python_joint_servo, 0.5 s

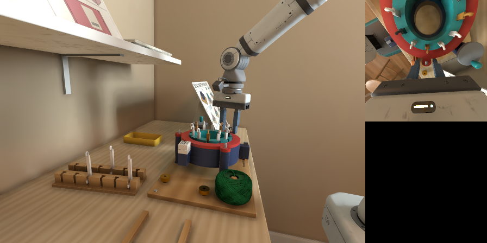R joints 23 10 118 0 52 82, 447 -165 897, 0 0 -100, 96 -27 0, 33. Torso joints 359. Base. Camera 362 482 1060, 36 -91 -22, -93 -37 3
arm.servo_j([0.405, 0.170, 2.060, 0.003, 0.910, 1.438])
arm.gripper.move(0.033)
torso.move(0.359)
base.move(0.000, 0.000, 0.000)

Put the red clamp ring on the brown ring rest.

arm.servo_j([0.404, 0.173, 2.064, 0.003, 0.902, 1.438])
arm.gripper.move(0.000)
